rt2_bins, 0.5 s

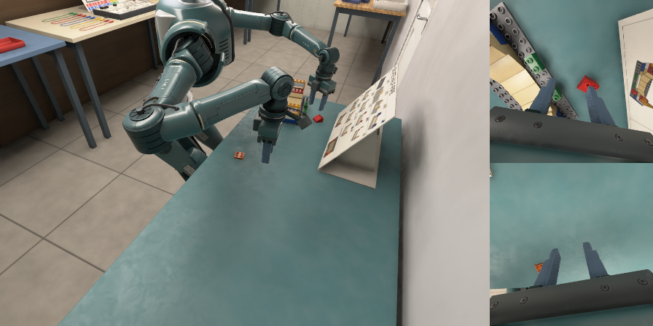R 269 -423 151, 0 0 -100, -28 -96 0, 38. L 526 37 58, 0 0 -100, 56 -83 0, 50. Base. Camera 171 -1013 632, 5 75 -66, 100 -1 5

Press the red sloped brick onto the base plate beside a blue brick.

0 128 128 128 128 128 128 166 131 119 127 128 128 202 140 128 128 128
